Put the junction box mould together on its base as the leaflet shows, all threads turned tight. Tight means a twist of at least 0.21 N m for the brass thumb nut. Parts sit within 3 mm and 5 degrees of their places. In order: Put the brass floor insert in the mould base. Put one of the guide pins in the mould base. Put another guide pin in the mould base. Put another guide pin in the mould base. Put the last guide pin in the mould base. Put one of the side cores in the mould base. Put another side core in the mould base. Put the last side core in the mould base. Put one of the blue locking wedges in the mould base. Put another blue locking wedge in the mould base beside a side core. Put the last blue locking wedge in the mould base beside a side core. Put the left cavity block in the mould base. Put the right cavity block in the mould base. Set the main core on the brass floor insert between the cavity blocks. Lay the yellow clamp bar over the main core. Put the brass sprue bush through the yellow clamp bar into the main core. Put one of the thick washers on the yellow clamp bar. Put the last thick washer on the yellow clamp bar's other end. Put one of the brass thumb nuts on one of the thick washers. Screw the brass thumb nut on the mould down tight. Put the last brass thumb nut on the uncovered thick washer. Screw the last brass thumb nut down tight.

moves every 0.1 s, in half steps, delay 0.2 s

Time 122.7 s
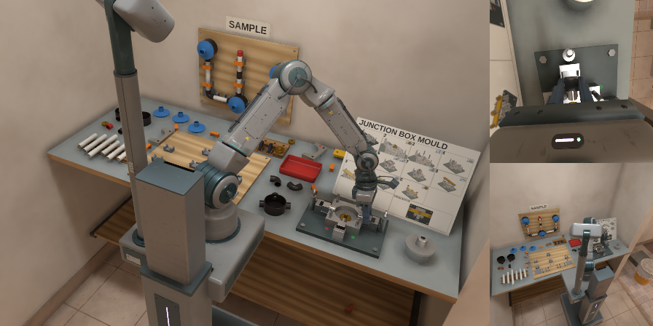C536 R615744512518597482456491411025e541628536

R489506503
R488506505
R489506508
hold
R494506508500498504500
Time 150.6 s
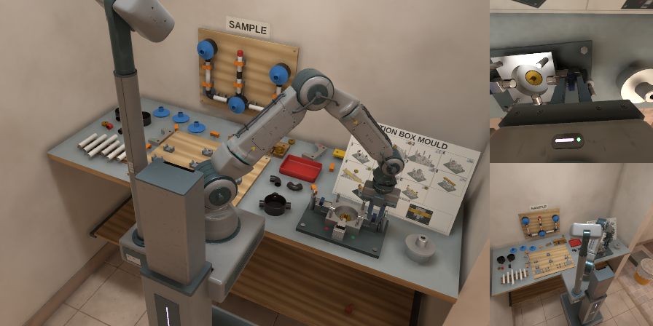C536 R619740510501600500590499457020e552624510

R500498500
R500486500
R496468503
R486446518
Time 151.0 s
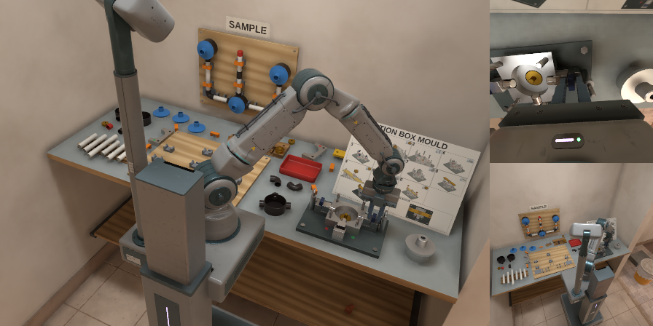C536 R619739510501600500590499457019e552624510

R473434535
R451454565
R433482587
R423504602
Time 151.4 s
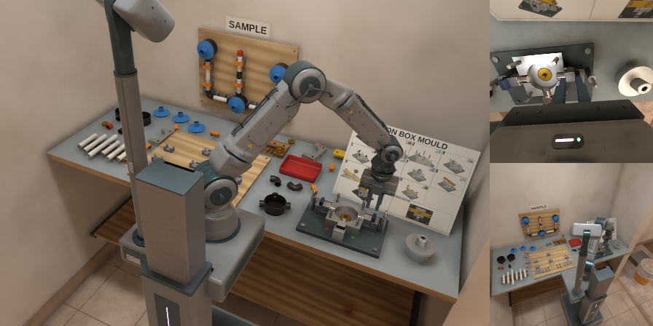C536 R616729515501600500590499457019e546619511

R423506602
R421506601
R421504601
R420506603
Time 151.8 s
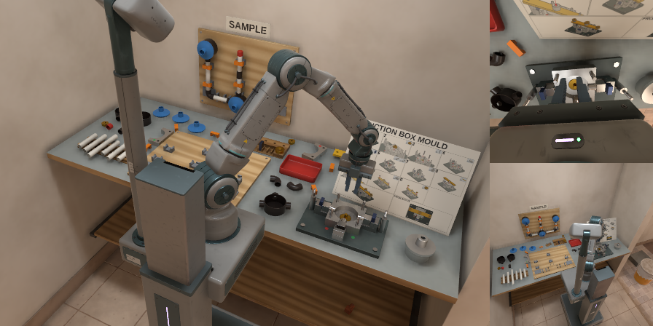C536 R599729538501600500590499457019e534614520

R420506603
R421506601
R421506601
R421506601
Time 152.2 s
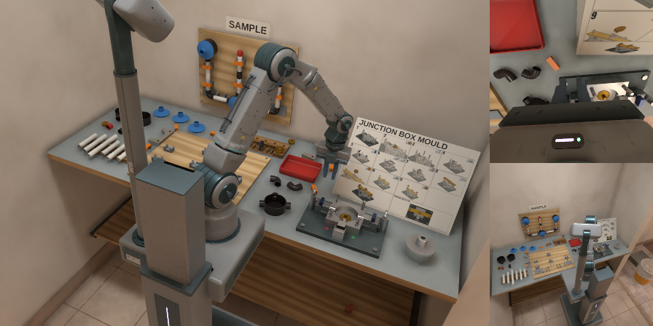C536 R583730558501600500590499457019e526613528

R421506601
R421506601
R423506602500500500503
R422506604
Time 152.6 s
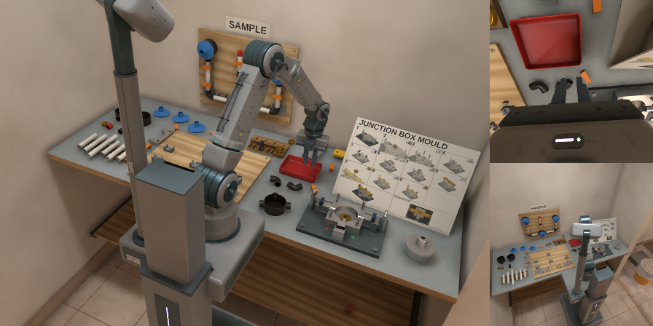C536 R568731579501600500590499457019e518614536

R422506604
R421506601
R421506601e458528550
R421506601e458532550
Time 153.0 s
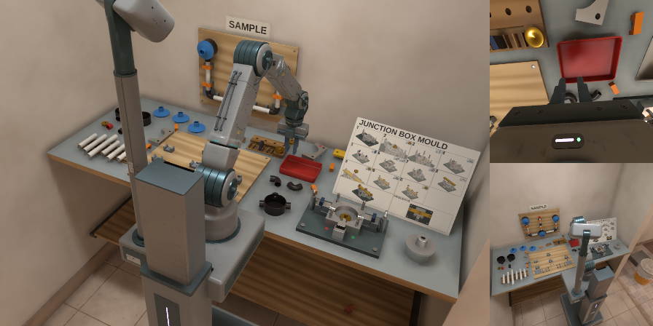C536 R554733597501600499590499457022e513617544

R424506600e461536550
R428506591e466536543
R438506581e471534539
R452504563e478528529
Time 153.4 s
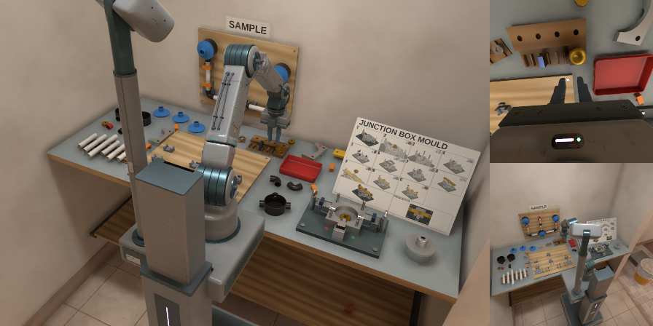C536 R537734620500600499590499457022e503626556

R466504543e485522521
R482502522
R494500508
hold
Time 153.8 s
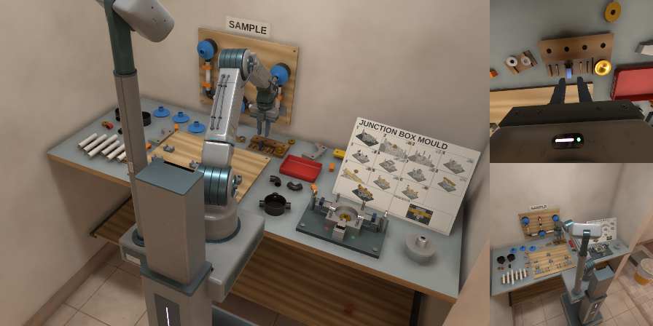C536 R529735629500600499590499457022e500631561

hold
hold
R500512500
R500528500
R501546498
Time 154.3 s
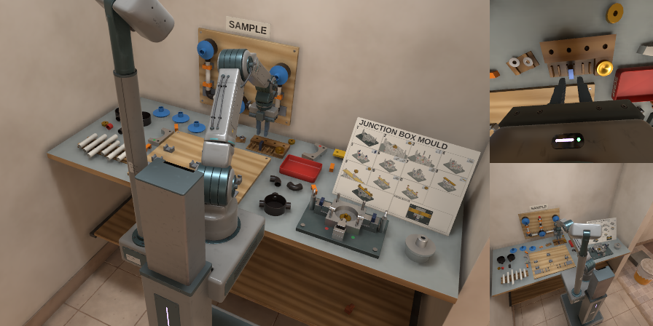C536 R529735630500600500590500457022e500631562

R501554498
R501548498
R500536500
R500518500
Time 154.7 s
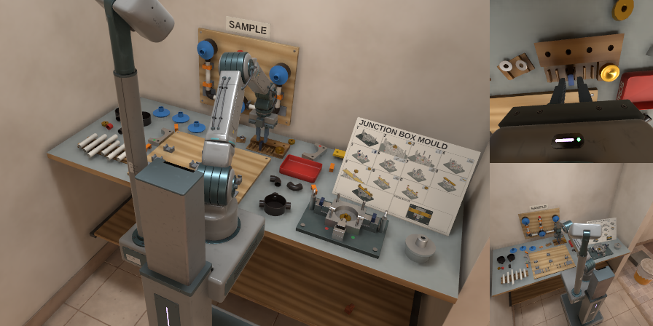C536 R530745630500600499590500457022e501635565

hold
hold
R500500500500500500478
hold
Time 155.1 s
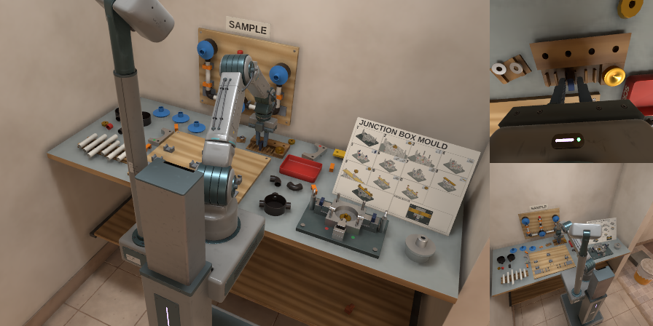C536 R530747630500600500590500457022e501636566

hold
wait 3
R500480500
R501456498
R503426495502502501500
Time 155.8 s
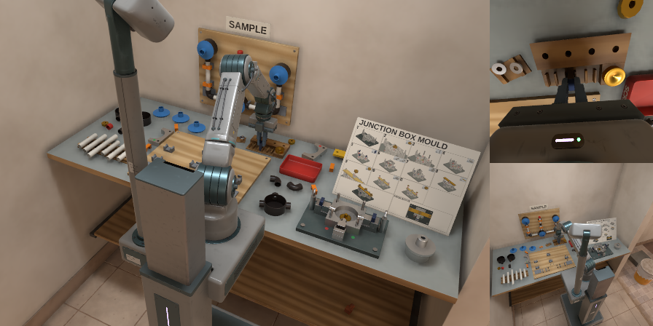C536 R530747630500600499590500457011e501636566

R506412485500506500500
R517414455500514500500
R530432421500524500500
R540454392500532500500
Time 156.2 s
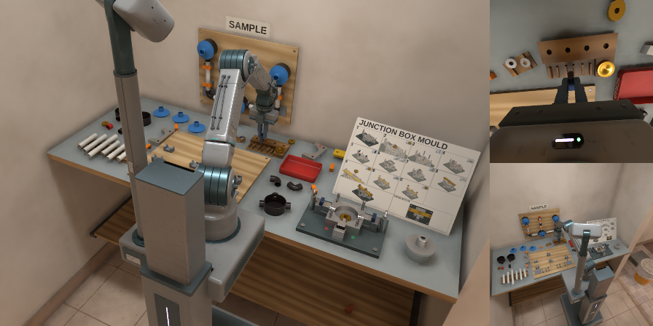C536 R530733628500600500589500455011e500627558

R545472379500538500500
R545482374498538499500
R546482373498538499500
R546480373500538500500
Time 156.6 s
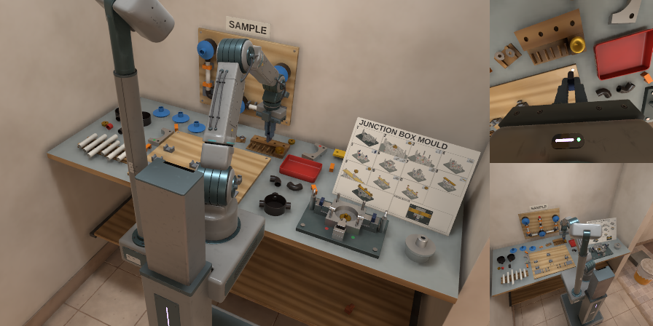C536 R538724606500600501576500436011e500614543

R546482373499540502500
R546482373499538502500
R546482373498538499500
R546482373498538499500
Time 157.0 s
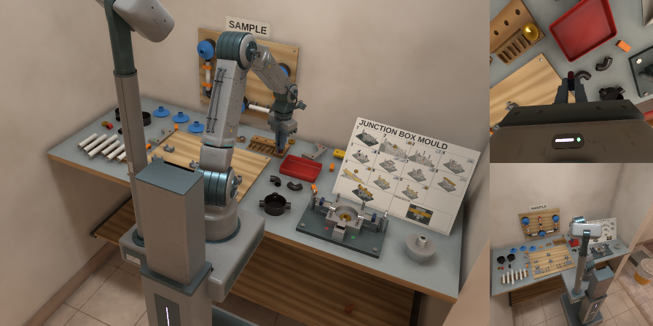C536 R546721580500600500556500417011e501605529

R546482373498538499500
R549486375500540500500
R551488375500540500500
R555492376498542499500
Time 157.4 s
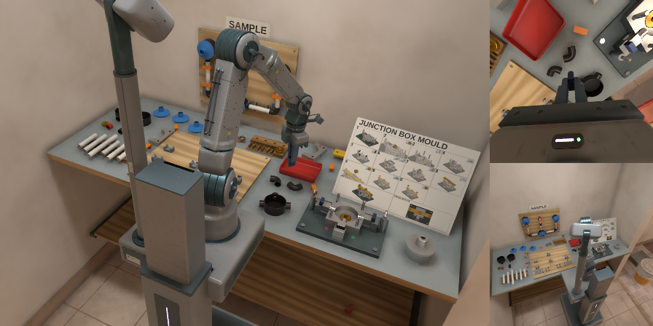C536 R555718555500600500533500406011e502600515

R558498379497542501500
R563506382497544501500
R570516386500544500500e540512514
R577526394500546500500e559522530
